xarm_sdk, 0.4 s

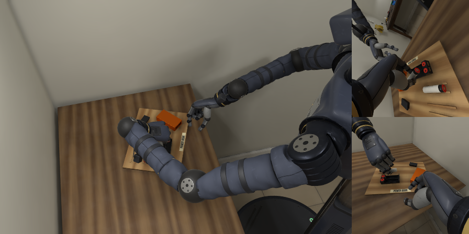R 496 38 77, -2 55 -83, 100 3 0, 15, tips 15 25 124, 16 68 125, 6 44 74, -10 40 66, -22 39 59. L 578 166 62, 25 -27 -93, 75 66 1, 5, tips 15 -34 124, 15 -62 125, 7 -44 67, -10 -42 59, -22 -41 54. Base. Camera 99 791 1192, 34 -53 -78, -85 -53 -1
right.set_servo_cartesian([495.8, 37.7, 77.2, -179.9, -33.7, 91.5])
right.set_gripper_position(137)
right.move_thumb(15.0, 25.4, 124.5)
right.move_index(15.5, 68.1, 125.4)
right.move_middle(6.4, 43.5, 74.4)
right.move_ring(-10.1, 40.2, 66.0)
right.move_little(-21.6, 39.0, 59.5)
left.set_servo_cartesian([577.9, 166.4, 62.2, 179.3, 21.5, 130.8])
left.set_gripper_position(42)
left.move_thumb(15.5, -33.5, 124.5)
left.move_index(15.4, -62.2, 125.4)
left.move_middle(6.9, -44.3, 66.6)
left.move_ring(-9.9, -41.8, 59.4)
left.move_little(-21.6, -40.6, 53.8)
base.move(0.0, 0.0, 0.0)

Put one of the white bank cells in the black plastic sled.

right.set_servo_cartesian([495.5, 37.7, 77.4, -179.9, -33.7, 91.5])
right.set_gripper_position(138)
right.move_thumb(15.1, 25.6, 124.6)
right.move_index(15.4, 68.4, 125.4)
right.move_middle(6.3, 43.5, 74.5)
right.move_ring(-9.9, 40.3, 66.5)
right.move_little(-21.4, 39.0, 59.5)
left.set_servo_cartesian([571.7, 161.2, 58.2, 180.4, 21.3, 117.5])
left.set_gripper_position(0)
left.move_thumb(16.3, -39.6, 123.4)
left.move_index(16.3, -56.2, 124.6)
left.move_middle(6.8, -44.3, 66.8)
left.move_ring(-10.0, -41.6, 58.5)
left.move_little(-21.3, -40.6, 54.0)
